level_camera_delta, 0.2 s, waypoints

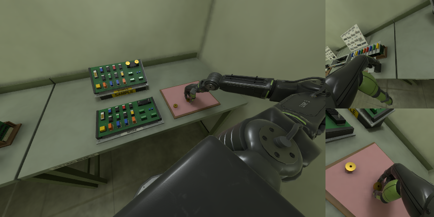R 166 505 490, 1 100 -2, -54 2 84, 11, tips 15 28 125, 15 65 126, 6 43 74, -10 40 66, -22 39 60. L -552 258 33, 1 100 0, 74 -1 -67, 96, tips 15 12 123, 21 -106 124, 4 -106 125, -13 -107 122, -28 -104 102. Base. Head -36 51. Camera 521, 0 77 63, 100 0 0

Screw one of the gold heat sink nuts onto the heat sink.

R499484500500500500489t500509497i502491497m500500497r500500497l501501498 L500500500 B500500500
